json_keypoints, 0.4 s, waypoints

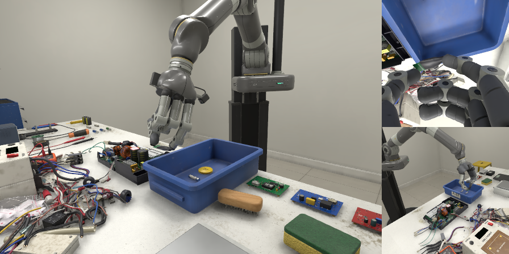R 759 -423 143, 33 -28 -90, 86 49 16, 7, tips 0 -54 173, 30 4 174, 0 -24 130, -30 -24 130. Camera 1273 -342 293, -97 -2 -23, -1 100 -5
{"arm": {"points": [719.5, -389.8, 250.9, 747.5, -429.4, 140.3, 770.5, -416.3, 144.7], "thumb": [0.0, -54.4, 172.8], "index": [30.3, 3.5, 174.0], "middle": [0.0, -24.2, 130.1], "ring": [-30.3, -24.2, 130.1]}}

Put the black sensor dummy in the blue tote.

{"arm": {"points": [687.7, -285.4, 236.5, 717.0, -321.9, 125.5, 734.2, -312.2, 128.7], "thumb": [0.0, -50.6, 172.9], "index": [30.3, -2.4, 170.7], "middle": [0.0, -24.2, 130.4], "ring": [-30.3, -24.2, 130.4]}}
